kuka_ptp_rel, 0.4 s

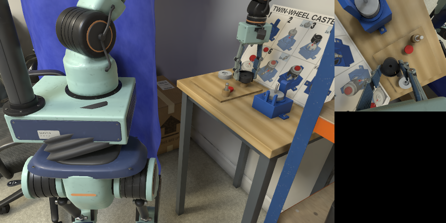R joints 40 44 -33 87 27 57 85, 292 -494 877, 0 0 -100, -24 97 0, 59. Torso joints 310. Base. Camera -595 -193 1250, 85 -1 -52, 0 -100 2

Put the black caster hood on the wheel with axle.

PTP_REL {A1 2.43, A2 -3.67, A3 1.38, A4 -1.51, A5 -3.74, A6 3.97, A7 -11.10}
GRIP(46.3)
